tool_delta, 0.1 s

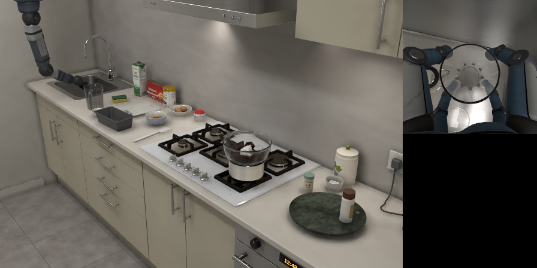R -759 1086 3164, 47 71 52, 25 46 -85, 81, tips 0 -49 146, 44 2 146, 0 48 147, -49 2 146. Base. Camera 1903, -1 40 92, 100 1 0

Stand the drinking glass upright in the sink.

R493506509500500500485t500506500i485500497m497481496r517503496 B500500500
